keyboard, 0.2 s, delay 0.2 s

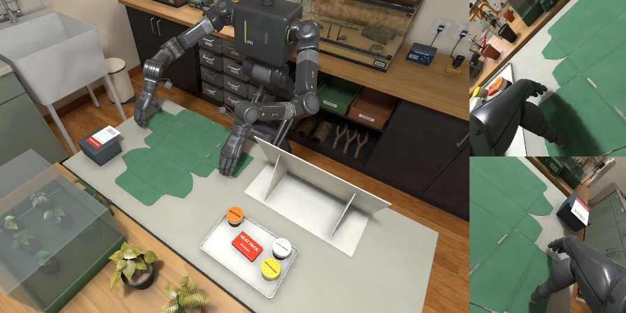R -375 828 978, 8 99 10, -58 13 -80, 96, tips 15 -12 123, 21 106 124, 4 106 125, -13 107 122, -28 104 102. L -8 828 716, 8 99 10, 57 -12 81, 96, tips 15 12 123, 21 -106 124, 4 -106 125, -13 -107 122, -28 -104 102. Base. Camera 1660, 1 75 67, 100 -1 0

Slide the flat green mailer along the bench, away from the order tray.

L> d1 r2
